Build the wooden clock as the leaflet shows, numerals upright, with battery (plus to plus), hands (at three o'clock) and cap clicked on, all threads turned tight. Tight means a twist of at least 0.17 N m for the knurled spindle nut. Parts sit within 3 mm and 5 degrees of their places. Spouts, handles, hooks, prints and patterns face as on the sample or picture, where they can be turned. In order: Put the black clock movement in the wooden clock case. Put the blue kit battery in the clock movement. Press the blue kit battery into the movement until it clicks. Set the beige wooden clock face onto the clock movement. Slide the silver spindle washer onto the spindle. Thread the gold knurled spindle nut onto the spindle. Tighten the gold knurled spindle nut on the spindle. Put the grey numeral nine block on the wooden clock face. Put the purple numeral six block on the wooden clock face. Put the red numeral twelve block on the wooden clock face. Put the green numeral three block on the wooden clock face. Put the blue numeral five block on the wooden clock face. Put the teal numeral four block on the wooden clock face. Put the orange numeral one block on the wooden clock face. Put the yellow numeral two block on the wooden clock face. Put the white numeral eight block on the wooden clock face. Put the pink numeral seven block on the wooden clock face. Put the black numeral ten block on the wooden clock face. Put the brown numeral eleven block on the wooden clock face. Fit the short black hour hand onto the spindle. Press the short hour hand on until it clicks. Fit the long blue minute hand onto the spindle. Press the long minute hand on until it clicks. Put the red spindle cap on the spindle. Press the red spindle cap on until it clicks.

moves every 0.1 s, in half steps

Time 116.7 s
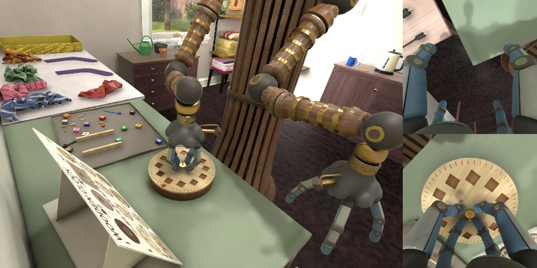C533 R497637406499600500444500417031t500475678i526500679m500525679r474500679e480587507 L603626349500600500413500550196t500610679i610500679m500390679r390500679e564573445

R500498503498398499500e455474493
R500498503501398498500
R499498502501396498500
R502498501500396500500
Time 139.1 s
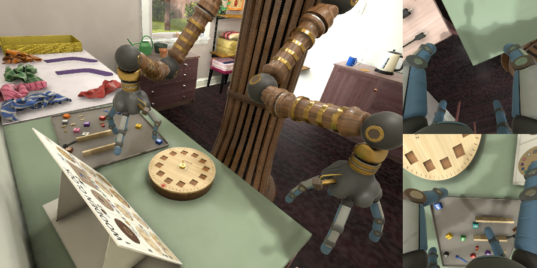C533 R445625433500600500401500510127t500422679i646500658m500568679r354500657e468589529 L603625350500600500413500550196t500610679i610500679m500390679r390500679e564573444

R382496560502486501500t500508500m500488500e457482535
R382498560502484501500t500508500m500488500e456478534
R384498561502484501500t500511500m500488500e454474533
R384498561500484500500t500512500m500488500e454470530
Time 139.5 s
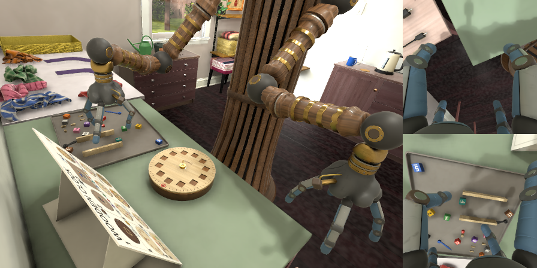C533 R418625446501600500400501498102t500432679i646500658m500554679r354500657e459585537 L603625350500600500413500550196t500610679i610500679m500390679r390500679e564573444

R382496560499486502500t500512500m500488500e452468529
R384498561499486502500t500512500m500488500e452464526
R384504561500484503500t500512500m500494500e453462522
R385510560500484503500t500512500m500495500e454458517
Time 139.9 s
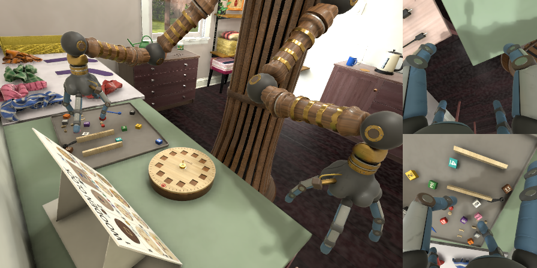C533 R391626460501600500401501485073t500448679i646500658m500541679r354500657e448577544 L603625350500600500413500550196t500610679i610500679m500390679r390500679e564573444

R385522560500484503500t500512500e455458513
R388532560499484502500t500503499m500493498r501500501e457456507
R399538555499486502500t500512495i497500503m500480492r505500504e461458498
R414534545500490503500t500504500i500501500m500501500r500499500e467462490
